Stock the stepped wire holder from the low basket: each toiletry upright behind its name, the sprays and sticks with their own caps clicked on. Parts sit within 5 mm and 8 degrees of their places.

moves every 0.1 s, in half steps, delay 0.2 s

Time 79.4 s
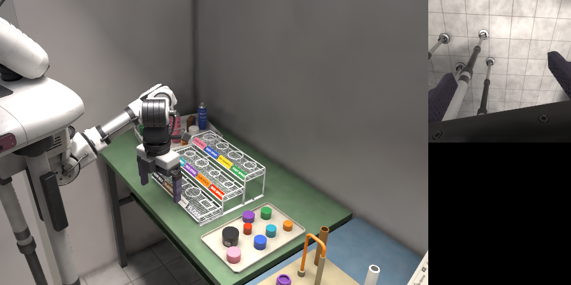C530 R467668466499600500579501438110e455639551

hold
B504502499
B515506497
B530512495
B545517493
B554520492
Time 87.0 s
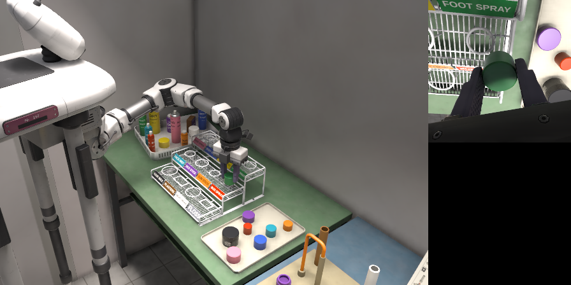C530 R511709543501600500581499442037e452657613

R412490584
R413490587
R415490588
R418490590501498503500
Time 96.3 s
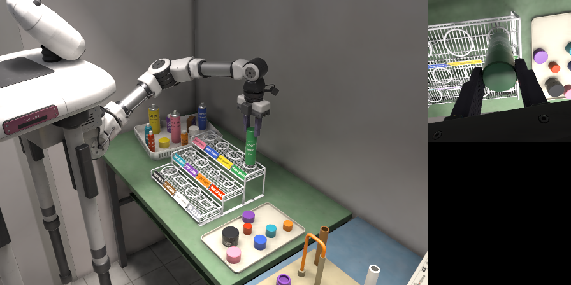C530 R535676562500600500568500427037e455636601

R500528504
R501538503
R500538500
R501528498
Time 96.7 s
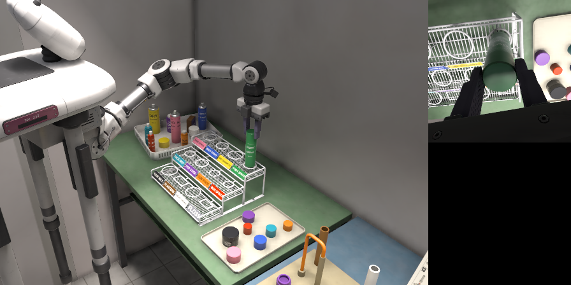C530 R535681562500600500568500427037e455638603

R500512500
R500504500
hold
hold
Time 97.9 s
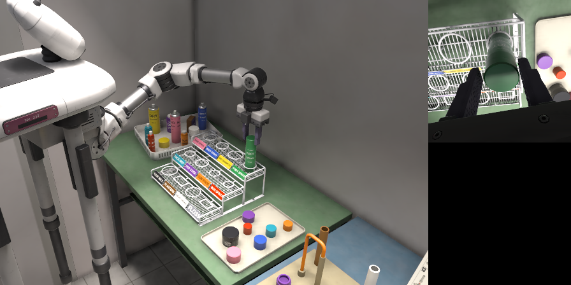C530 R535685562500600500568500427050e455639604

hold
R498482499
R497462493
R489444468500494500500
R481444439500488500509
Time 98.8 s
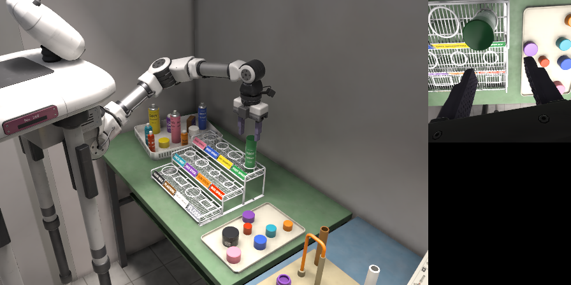C530 R531675546500600500577500436059e458635598

R503584412499470502500
R512584413500470500500
R518586414498470499500
R520584414498470499500
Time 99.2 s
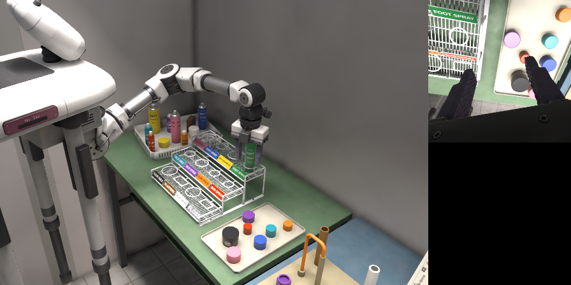C530 R531690528499600501589501454059e466639591

R524584416498472499500
R524582416500472500500
R524584416498474499500
R522584415498476499500
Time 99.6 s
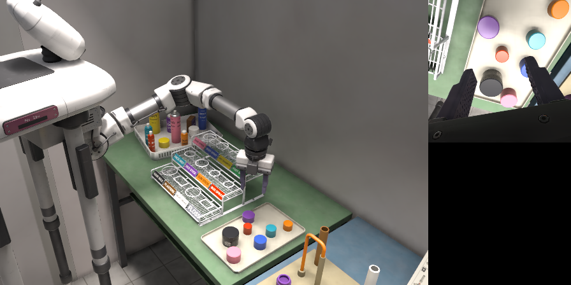C530 R535707511500600501596501472059e475646579

R519582416498478499500
R515578422500482500500
R510566445500488500500
R504552472498494499500
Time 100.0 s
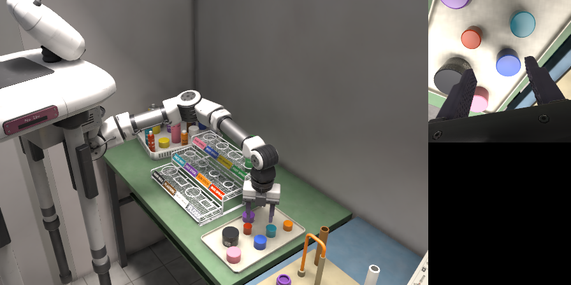C530 R539724494500600500599500487059e482655565

R501528491
hold
R500500500500500500500
hold
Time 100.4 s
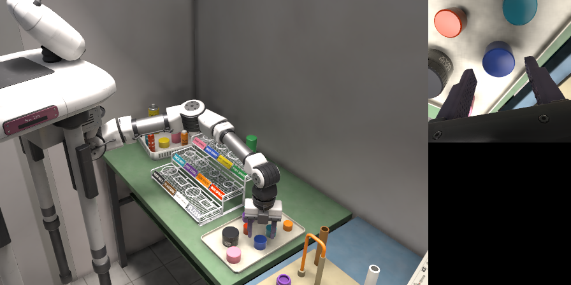C530 R539731490500600500600500490059e484659562

hold
R499508502
R498516503
R498534503
R501544503
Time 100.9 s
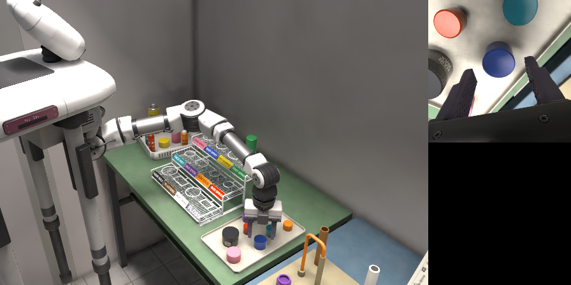C530 R539732491500600500600500490059e484659562

R502542501
R500528500
R498514499
R500504500
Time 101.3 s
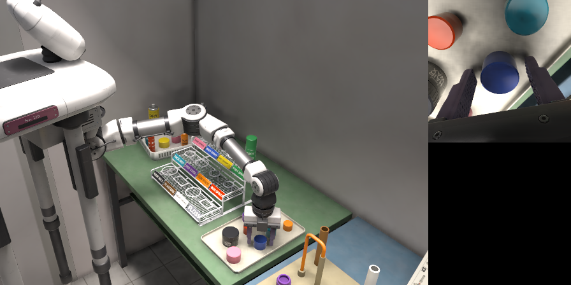C530 R539740491500600500600500490059e485663562

hold
R500498500500500500468
hold
R500500500
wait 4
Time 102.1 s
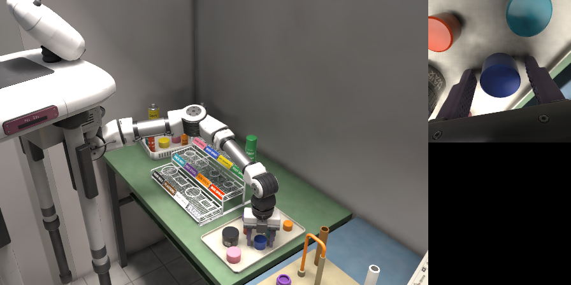C530 R539741491500600500600500490059e485663562

hold
hold
hold
hold
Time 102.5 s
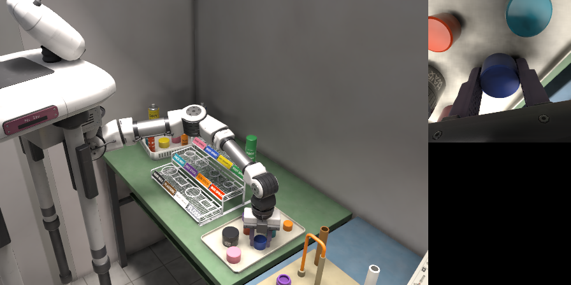C530 R539741491500600500600500490040e485663562

hold
R500482500
R500460500
R499428502
R492412509
R479412534500502500500
R464426562
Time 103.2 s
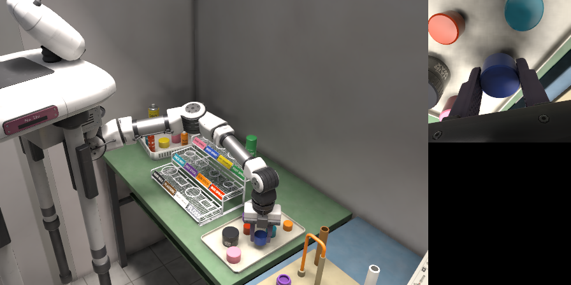C530 R539731491500600500600500490040e483657564

R456438583502504501500
R455442592502504501500
R455446595502506501500
R458446599
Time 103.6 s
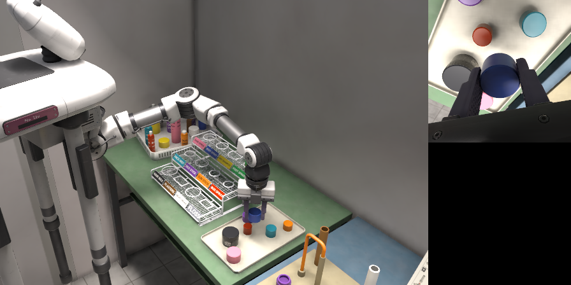C530 R532716504500600500599500488040e476648579

R460446598501506503500e445492586
R462444599501506503500e443498580
R465446598502506501500e440496574
R467448602502506501500e433484567
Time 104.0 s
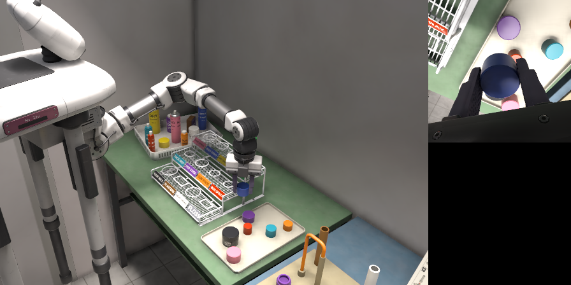C530 R524705523500600500599500485040e465644596

R468460605500508500500
R468476609500508500500
R468492612502508501500
R470498613502506501500
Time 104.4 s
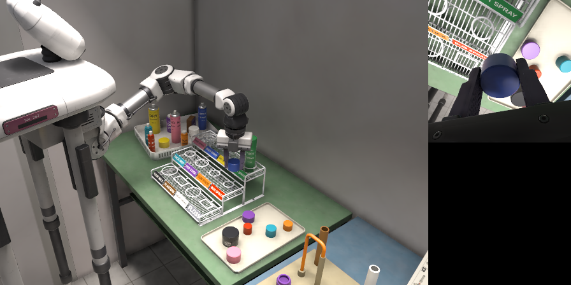C530 R517695543501600500598499480040e450642609

R472502614502508501500
R474500618500508500500
R475500616500508500500
R475500616500508500500
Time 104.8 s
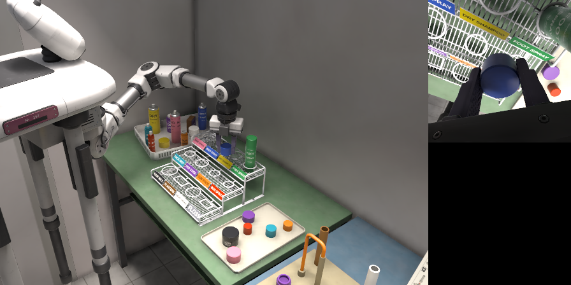C530 R511695566500600500597500475040e435645620

R476500615502508501500e432500526
R478500616502508501500e438498520
R478500616502508501500e443498516
R477502617500508500500
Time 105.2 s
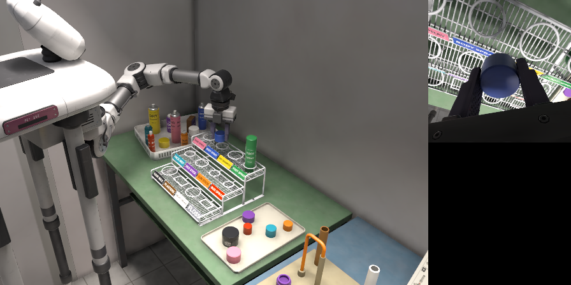C530 R507695590500600500595500469040e422646626

R477500617500508500500
R478500616500508500500
R479500617503508499500
R479500617503508499500
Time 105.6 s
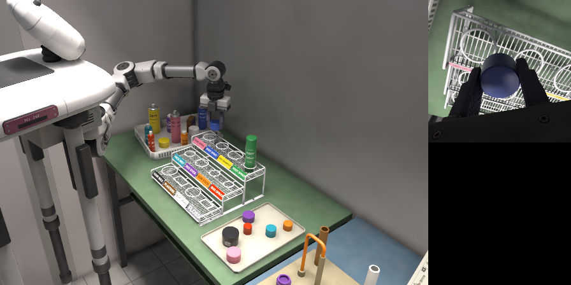C530 R502695613500600499593500464040e412649629

R479500617503508499500
R478500616500506500500
R478500616500506500500
R477498617502506501500
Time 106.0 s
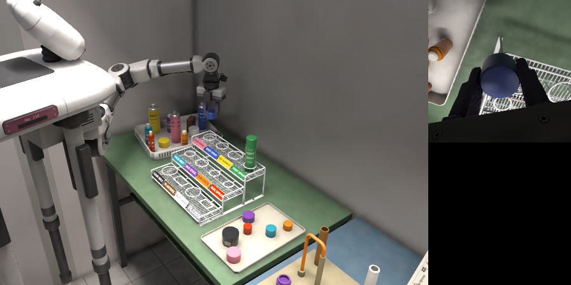C530 R498695636500600500591500458040e408651630

R477498617503506499500
R475500616503506499500
R475500616503506499500
R476502615503506499500
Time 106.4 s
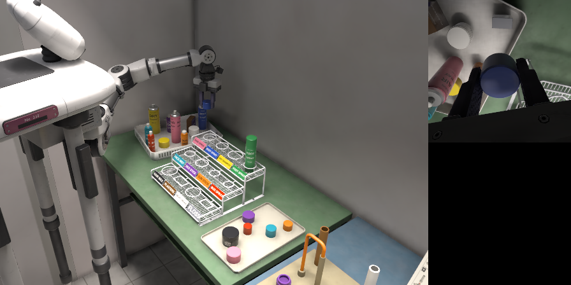C530 R493695659500600499589500455040e408653631

R477510606
R480520593500504500500
R487532563
R494536532
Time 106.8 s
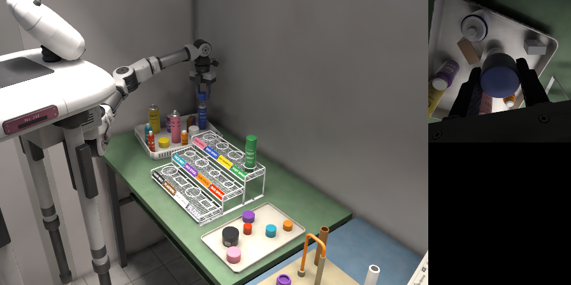C530 R488697681500600500588500452040e416654630

R501526510503500499500
hold
hold
R500500500
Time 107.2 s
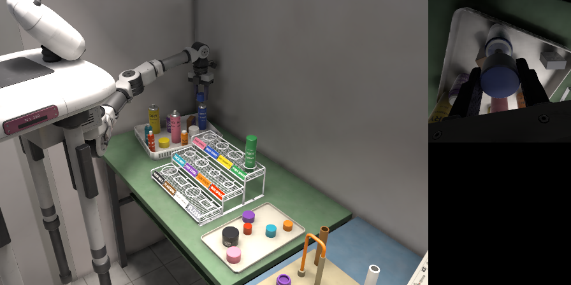C530 R486702688500600500587500451040e418657630

hold
R502502501
R502506504
R503508507
R503510507
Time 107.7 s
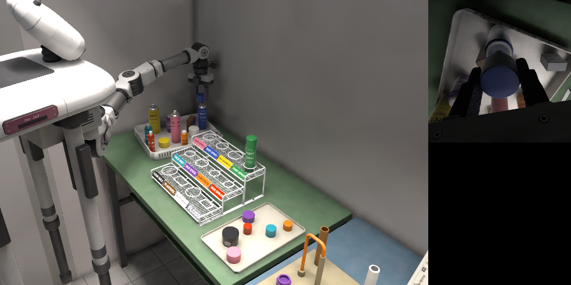C530 R487703688500600500587500451040e418657630

R502516504
R502524501
R500528500
R500526500
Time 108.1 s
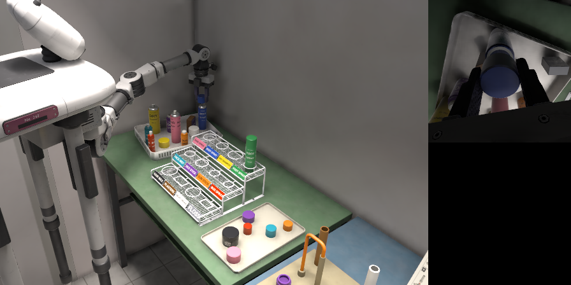C530 R487706689500600500587500451040e419659630

R500524500
R500522500
R500522500
R500524500
